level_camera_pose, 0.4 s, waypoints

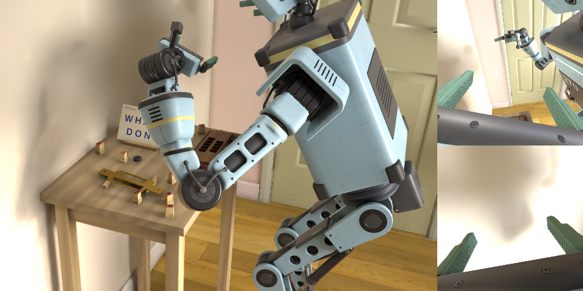R 136 520 2044, -93 7 -37, 37 0 -93, 110. L -40 501 1500, 39 8 92, 86 32 -40, 110. Base. Camera 863, 2 46 89, 100 -5 0
R534630761407507463537500407110 L490625625539508592586532460110 B500500500

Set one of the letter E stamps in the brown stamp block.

B503492502
